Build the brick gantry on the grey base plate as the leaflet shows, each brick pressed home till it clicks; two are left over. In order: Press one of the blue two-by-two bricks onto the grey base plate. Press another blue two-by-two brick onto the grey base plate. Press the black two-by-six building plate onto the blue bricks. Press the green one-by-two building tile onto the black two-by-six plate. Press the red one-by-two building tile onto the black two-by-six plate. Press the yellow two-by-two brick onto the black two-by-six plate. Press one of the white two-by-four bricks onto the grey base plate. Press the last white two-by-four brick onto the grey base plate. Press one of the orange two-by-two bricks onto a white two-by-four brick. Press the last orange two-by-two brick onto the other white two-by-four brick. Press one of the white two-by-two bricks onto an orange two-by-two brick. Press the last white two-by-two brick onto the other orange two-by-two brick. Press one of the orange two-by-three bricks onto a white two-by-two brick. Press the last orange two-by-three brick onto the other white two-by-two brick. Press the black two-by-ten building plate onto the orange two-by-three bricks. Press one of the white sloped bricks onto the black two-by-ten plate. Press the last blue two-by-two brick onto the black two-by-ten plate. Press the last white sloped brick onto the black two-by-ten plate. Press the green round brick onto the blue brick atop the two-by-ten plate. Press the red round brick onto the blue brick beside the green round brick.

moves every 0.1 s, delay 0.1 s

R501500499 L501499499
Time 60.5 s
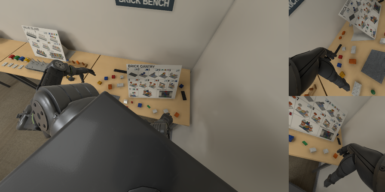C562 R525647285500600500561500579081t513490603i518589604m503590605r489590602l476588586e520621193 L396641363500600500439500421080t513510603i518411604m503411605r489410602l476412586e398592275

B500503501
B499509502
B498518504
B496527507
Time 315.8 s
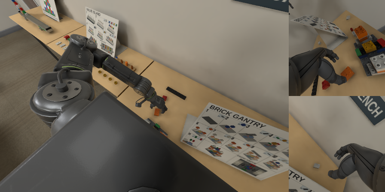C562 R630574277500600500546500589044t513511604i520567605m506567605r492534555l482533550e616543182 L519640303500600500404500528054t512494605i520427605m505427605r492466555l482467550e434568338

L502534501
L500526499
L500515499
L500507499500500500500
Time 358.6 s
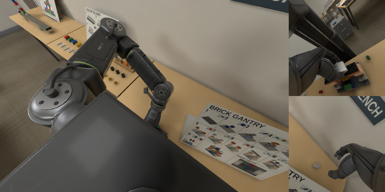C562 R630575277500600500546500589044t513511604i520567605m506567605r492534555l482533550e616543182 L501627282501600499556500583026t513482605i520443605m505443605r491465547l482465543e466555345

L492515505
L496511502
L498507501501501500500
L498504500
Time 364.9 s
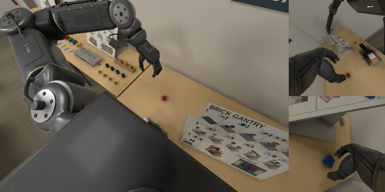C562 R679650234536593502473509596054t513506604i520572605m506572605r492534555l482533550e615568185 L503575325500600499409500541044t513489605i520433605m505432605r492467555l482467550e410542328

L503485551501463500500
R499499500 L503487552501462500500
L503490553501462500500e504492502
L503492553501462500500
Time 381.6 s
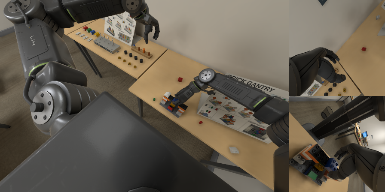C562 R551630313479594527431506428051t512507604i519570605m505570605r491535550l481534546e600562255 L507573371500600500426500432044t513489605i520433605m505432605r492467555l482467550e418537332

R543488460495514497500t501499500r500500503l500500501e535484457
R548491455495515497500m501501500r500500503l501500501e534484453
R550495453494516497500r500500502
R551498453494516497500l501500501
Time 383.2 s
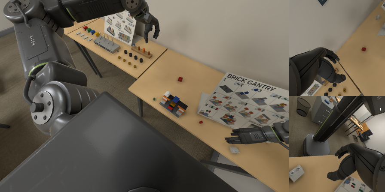C562 R617636255500600506400500493054t513506604i519572605m506572605r491534555l482533549e619554197 L507571371500600500426500432044t513489605i520433605m505432605r492467555l482467550e418537332

R534535468494515500500e499513501
R524536477495512500500
R513531487496508499500
R506523494498505499500
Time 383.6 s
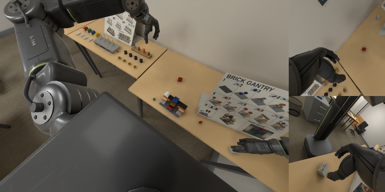C562 R625648247500600500400500507054t513506604i519572605m506572605r491534555l482533549e619560198 L507572371500600500426500432044t513489605i520433605m505432605r492467555l482467550e418537332

R501513498
hold
hold
hold
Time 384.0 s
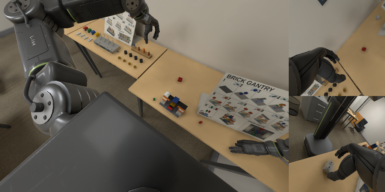C562 R626650247500600500400500508054t513506604i519572605m506572605r491534555l482533549e619561199 L507572371500600500426500432044t513489605i520433605m505432605r492467555l482467550e418537332

hold
hold
R499499500
hold
R499499500
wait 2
R501506500500499500500t500506500i501495500m500495500l501499501
R503512500500498500500
R503516500m500495500
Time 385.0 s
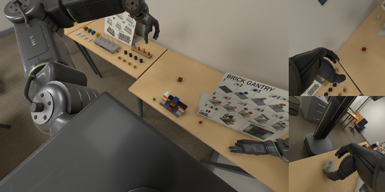C562 R626651247500600500400500508049t513508604i520570605m506570605r491534555l482533550e619562200 L507572371500600500426500432044t513489605i520433605m505432605r492467555l482467550e418537332

R501516500t500504500i500495500m500495500
R500512499t500504500i500495500m500495500
R499508499t500504500i500495500m500495500
Rt500504500i500495500m500495500
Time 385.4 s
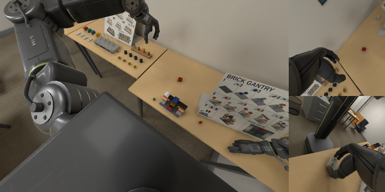C562 R626656247500600500400500506036t513514604i520563605m506563605r491534555l482533550e618565202 L507572371500600500426500432044t513489605i520433605m505432605r492467555l482467550e418537332

Rt500504500i500495500m500495500
Rt500504500i500495500m500495500
Rt500504500i500494500m500495500
Rt500501500i500499500m500499500
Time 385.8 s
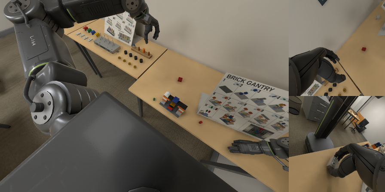C562 R626657247500600500400500506029t513517605i520558606m506558606r491534555l482533550e618566203 L507572371500600500426500432044t513489605i520433605m505432605r492467555l482467550e418537332

Rt501509498i499496499m499496498r500500499l500500499
Rt501518496i499493498m499493497r500500497l500500498
Rt502522494i498490497m499490496l501500498
Rl501500498
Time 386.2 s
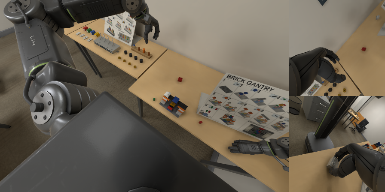C562 R626657247500600500400500506027t513518604i520558605m505558605r491534553l482533549e618566203 L507572371500600500426500432044t513489605i520433605m505432605r492467555l482467550e418537332

Rt502521494i499488497m500489496r500500498l501501498
Rr500500498
Rr500500498l500500498
R499494499500501500500
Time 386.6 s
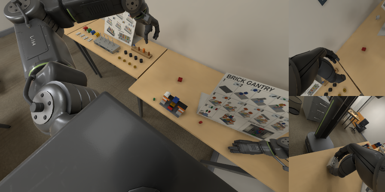C562 R626657247500600500400500506026t513518604i521557605m505557605r492534551l483533546e618566203 L507572371500600500426500432044t513489605i520433605m505432605r492467555l482467550e418537332

R499484499500503500500i498489497r500500498l500500498
R496471502500510500500
R491459507500520500500e502476472
R484454513500529500500r500501498l500501499e500473466
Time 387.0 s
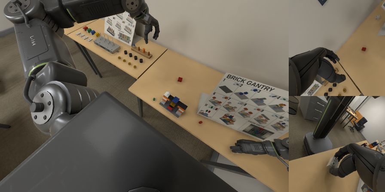C562 R625647249501600499402501520026t513518604i520557605m505557605r492534549l482533545e618561197 L507572371500600500426500432044t513489605i520433605m505432605r492467555l482467550e418537332

R476454519500534501500
R468459525500537501500
R463465530501538501500
R459470534501538501500r500501499l500501499
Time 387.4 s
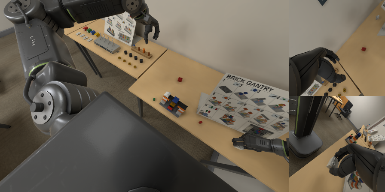C562 R617636256501600499415502553026t513518604i520557605m505557605r492535548l482534544e618554186 L507573371500600500426500432044t513489605i520433605m505432605r492467555l482467550e418537332

R457475536501538501500
R456479537501538501500e501489500
R455482538501538501500e502491508
R454484538501537501500e504495516
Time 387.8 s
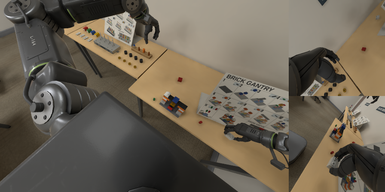C562 R604629267501600498445503583026t513518604i520557605m505557605r492535547l482535543e617551185 L507573371500600500426500432044t513489605i520433605m505432605r492467555l482467550e418537332

R453487537502536501500e504504522
R453489538502536501500e506509530
R453491539503537501500
R453492540503538500500
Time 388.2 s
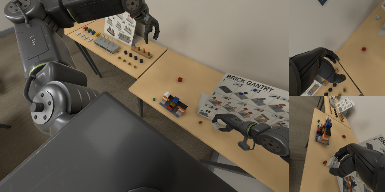C562 R587625281499600497487503599026t513518604i520557605m505557605r492535547l482535543e619552193 L507572371500600500426500432044t513489605i520433605m505432605r492467555l482467550e418537332

R453494541503538500500
R453496541503539500500
R453498541503539500500e487526583
R453501540502538500500e478518591
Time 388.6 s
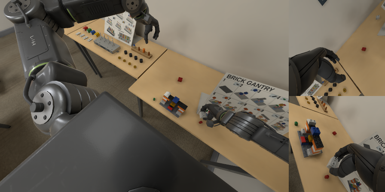C562 R574624292498600499524502597026t513518604i520557605m505557605r492535547l482535543e618562214 L507572371500600500426500432044t513489605i520433605m505432605r492467555l482467550e418537332

R454504538502536500500e470498597
R460508532501532499500e464478594
R470511524501525498500e463470579
R482513515501518498500e469474556
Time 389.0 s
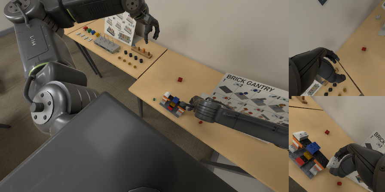C562 R560628304498600501560500580026t513518604i520557605m505557605r492535547l482535543e608558244 L507573371500600500426500432044t513489605i520433605m505432605r492467555l482467550e418537332

R492512507e479482533
R498510501e488490517
R500506499e494491509
R500504498e495495506
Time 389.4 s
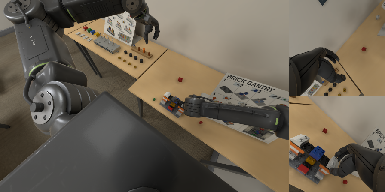C562 R559631305499600501565499576026t513518604i520557605m505557605r492535547l482535543e603553252 L507573371500600500426500432044t513489605i520433605m505432605r492467555l482467550e418537332

Re497496504
Rt501521494m500490497r500501500
hold
hold
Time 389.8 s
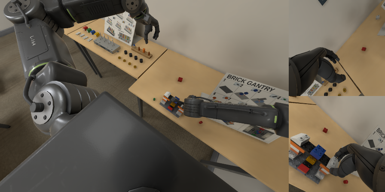C562 R559631305499600501565499576026t512519604i520557605m506558605r492536547l482535543e602552253 L507572371500600500426500432044t513489605i520433605m505432605r492467555l482467550e418537332

hold
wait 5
R501500498
hold
hold
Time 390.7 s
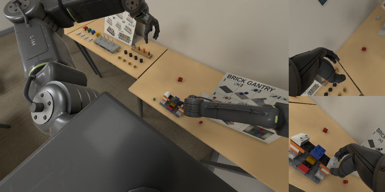C562 R559631305499600501565499576026t512519604i520557605m506558605r492536547l482535543e602552253 L507572371500600500426500432044t513489605i520433605m505432605r492467555l482467550e418537332

hold
R503502500499503500500e499498502
R505504501499505500500t503521494e497497504
R506505501e495494506
R504505500e495493506
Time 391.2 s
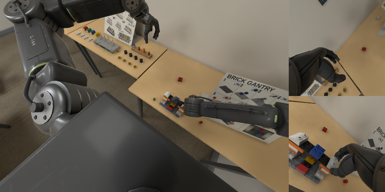C562 R560632306499600500568500574026t512519604i520557605m506558605r492536547l482535543e602552254 L507573371500600500426500432044t513489605i520433605m505432605r492467555l482467550e418537332

R501504499500501500500e496491506
Re495492506
R500501500e495492506
R501501501e496493505
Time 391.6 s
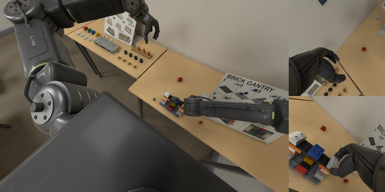C562 R560633306499600500568500573026t513518604i520557605m506557605r492536547l482535543e600549256 L507572371500600500426500432044t513489605i520433605m505432605r492467555l482467550e418537332

R502501500e497494503
R503501499e499497501
R502502497e500500500
R500501496
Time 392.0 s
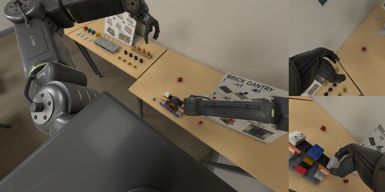C562 R561633306499600500568500573026t513518604i520557605m506557605r492536547l482535543e600547257 L507573371500600500426500432044t513489605i520433605m505432605r492467555l482467550e419537332

R500502496
R500503498
R500505499
R500508499
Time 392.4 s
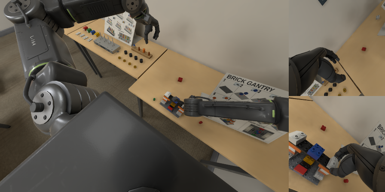C562 R561634306499600500568500573026t513518604i520557605m506557605r492536547l482535543e600548257 L507573371500600500426500432044t513489605i520433605m505432605r492467555l482467550e419537332

R500510499
R500511499
hold
hold
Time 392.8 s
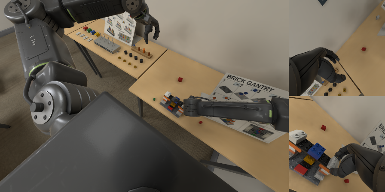C562 R561636306499600501568500573026t512518604i520557605m506557605r492536547l482535543e600549257 L507573371500600500426500432044t513489605i520433605m505432605r492467555l482467550e419537333

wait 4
R500505498
hold
hold
R500502498t502511498i499495499m499495499
R500500498t500499500i500499500m500499500
Ri500501500m500501500
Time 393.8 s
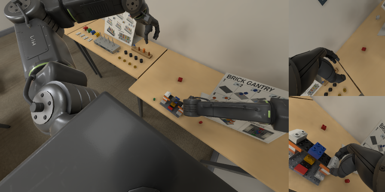C562 R561636306499600500568500573028t512517604i520557605m506558605r492536547l482535543e600549257 L507573371500600500426500432044t513489605i520433605m505432605r492467555l482467550e419537332

R500500498t500499500i500502500m500501500
R500498498t500499500i500502500m500502500
R499494498t500498500i500503500m500503500
R499484499500498500500t500493500i500508500m500510500r500498502l500499502e500488499
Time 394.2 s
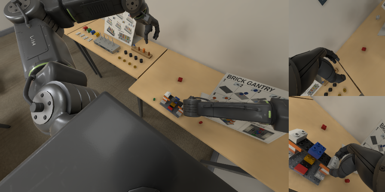C562 R561635306499600500568500573033t512515604i520560606m506561605r492536547l482535543e599549257 L507572371500600500426500432044t513489605i520433605m505432605r492467555l482467550e418537332

R495475502500496500500t500495500i500508500m500508500r500498503e501478499
R483467509500490500500r500498506l501498505e495475504
R467465517500485500500m499501500l500499502e486476512
R453473525500481500500e476484521
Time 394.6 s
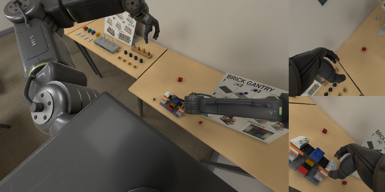C562 R556626308499600500561500579045t512511604i520567606m506568605r492534552l482533547e598542258 L507573371500600500426500432044t513489605i520433605m505432605r492467555l482467550e418537332

R443483531500479500500t501500500r500500502l500500501e467491528
R439495533500478500500r500500502e462501531
R438506534500478500500e463517529
R440518532500478500500l500500501e469540523 Le501501501
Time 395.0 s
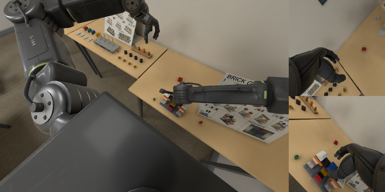C562 R535624320500600499538501592045t513510604i520568606m505568605r492534555l482533548e587541267 L507573371500600500426500432044t513489605i520433605m505432605r492467555l482467550e419537332

R443528530501478501500l500500501e472559517
R452541525501478501500l500500501e477572508
R461550520502479501500l501500502e480576499
R475554512502482500500e485572491
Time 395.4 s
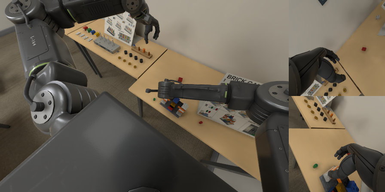C562 R519636329500600499515501599045t513511604i520568606m505568605r492534555l482533549e578561271 L507573371500600500426500432044t513489605i520433605m505432605r492467555l482467550e419537332

R486551506502486500500e490564485
R495540501e494548485
R499529498e496534488
R501516498e498519492
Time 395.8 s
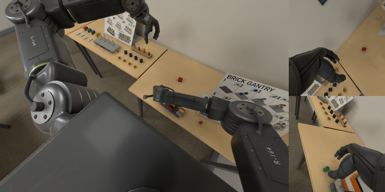C562 R517649330500600499505501600045t513511604i520568606m505568605r492534555l482533550e575578267 L507572371500600500426500432044t513489605i520433605m505432605r492467555l482467550e419537332

R501508498
hold
hold
hold
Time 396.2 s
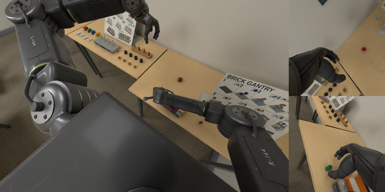C562 R517650330500600500505500600045t513511604i520568606m505568605r492534555l482533550e575580266 L507573371500600500426500432044t513489605i520433605m505432605r492467555l482467550e419537332

hold
R500505495t500505500i500495500m500495500e500509495
R499510492500499500500e500518490
R499514492t500505500i500495500m500495500e498522488
R500514494t500504500i500494500m500495500e497520490
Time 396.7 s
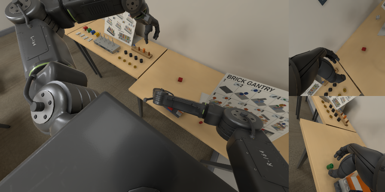C562 R517653329500600500505500600036t513515604i520563606m505563605r492534555l482533550e575584264 L507573371500600500426500432044t513489605i520433605m505432605r492467555l482467550e419537332

R501510497t500504500i500494500m500495500e496516492
R501507498t500504500i500494500m500495500e497512493
Rt500504500i500494500m500495500e498508496
Rt500504500i500494500m500495500
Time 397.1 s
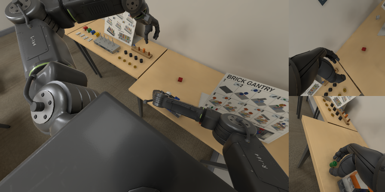C562 R517656328500600500504500600024t513520604i520555606m505556606r492534555l482533550e575589262 L507573371500600500426500432044t513489605i520433605m505432605r492467555l482467550e419537332

Rt500504500i500494500m500495500
R500499499t499504500i500494500m500494500
Rt499505500i500494500m500494500
Rt500505500i500494500m500494500
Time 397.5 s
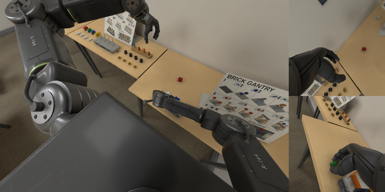C562 R517656328500600500504500600012t512524605i520548606m505549606r492534555l482533550e575589261 L507572371500600500426500432044t513489605i520433605m505432605r492467555l482467550e419537332

Rt500505500i500493500m500494500
Rt500501499i499497499m500498499
Rt501508498i499495498m500497498l500500499
Rt502515496i498494497m500495497r500500498l500500498
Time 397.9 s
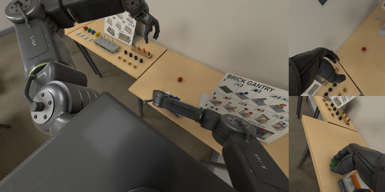C562 R517656328500600500504500600009t512525605i520546606m505547605r492534555l482533550e575589261 L507572371500600500426500432044t513489605i520433605m505432605r492467555l482467550e419537332

Rt502519494i498492497m500493497
Ri498492496m500493496r500500497l500500498
Rt502518494i497490496m499491496l500500498
Rt502517494r500500498
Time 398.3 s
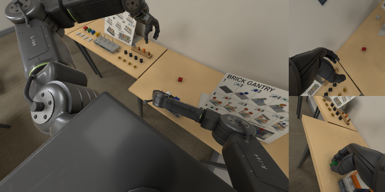C562 R517656328500600500504500600008t512527604i520546606m505547605r492534552l482533547e575589261 L507572371500600500426500432044t513489605i520433605m505432605r492467555l482467550e419537332

R500493499r500500498l501500498
R500483499e503498499
R501468499r500500498l500500498
R503454498500499501500
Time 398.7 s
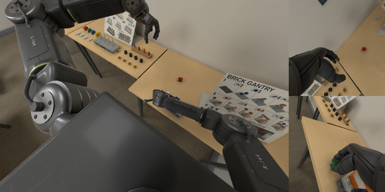C562 R517652328500600500505500600008t512527604i520546606m505547606r492533550l483533545e576588261 L507573371500600500426500432044t513489605i520433605m505432605r492467555l482467550e419537332

R508443496500498501500r500500498l500500498
R515439493499497501500e528468501
R525440489499496500500
R535445486499496500500r499501499l500501499
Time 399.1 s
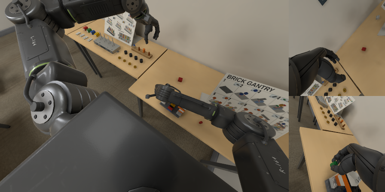C562 R521633327499600500502500600008t512527604i520546606m505547606r492533549l482533544e584580261 L507573371500600500426500432044t513489605i520433605m505432605r492467555l482467550e419537332

R545454483499496500500
R552464480499496501500
R557476478e545477463
R558488478499497501500r500501499l500501500
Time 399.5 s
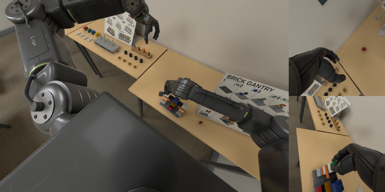C562 R536620321498600499498501600008t512527604i520546606m505547606r491534548l482534543e599571252 L507573371500600500426500432044t513489605i520433605m505432605r492467555l482467550e419537332

R550501480499497500500
R537511485e520505468
R522516490
R511516495
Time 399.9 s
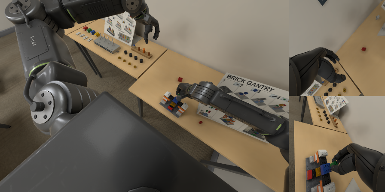C562 R550622316498600498495502600008t512527604i520546606m505547606r491535547l482535543e607571242 L507572371500600500426500432044t513489605i520433605m505432605r492467555l482467550e418537332

R505512497
R501507498
R500504498
hold
